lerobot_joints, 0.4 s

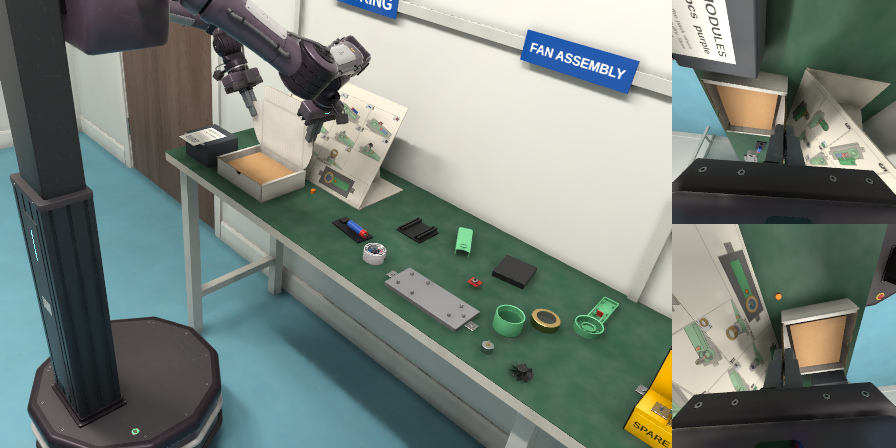R joints 47 31 -57 70 -70 -18 26, 534 -115 166, 4 36 -93, -99 11 0, 2. L joints 38 33 -47 65 -66 -6 13, 532 132 151, 7 -57 -82, 99 11 0, 2. Torso joints 890. Base. Camera -482 -1191 829, 62 58 -53, 72 -69 9
{"right_j1.pos": 46.9, "right_j2.pos": 30.7, "right_j3.pos": -57.4, "right_j4.pos": 69.6, "right_j5.pos": -70.2, "right_j6.pos": -17.5, "right_j7.pos": 26.2, "right_grip.pos": 2, "left_j1.pos": 38.3, "left_j2.pos": 33.4, "left_j3.pos": -47.4, "left_j4.pos": 65.3, "left_j5.pos": -66.1, "left_j6.pos": -5.8, "left_j7.pos": 13.0, "left_grip.pos": 2, "t1.pos": 890.3, "forward.pos": 0.0, "left.pos": 0.0, "turn_left.pos": 0.0}

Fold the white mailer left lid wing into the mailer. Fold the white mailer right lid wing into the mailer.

{"right_j1.pos": 40.9, "right_j2.pos": 33.3, "right_j3.pos": -54.0, "right_j4.pos": 78.5, "right_j5.pos": -65.6, "right_j6.pos": -24.8, "right_j7.pos": 42.4, "right_grip.pos": 0, "left_j1.pos": 27.8, "left_j2.pos": 37.2, "left_j3.pos": -42.0, "left_j4.pos": 79.1, "left_j5.pos": -56.5, "left_j6.pos": -14.1, "left_j7.pos": 27.8, "left_grip.pos": 0, "t1.pos": 890.3, "forward.pos": 0.0, "left.pos": -0.1, "turn_left.pos": 0.0}
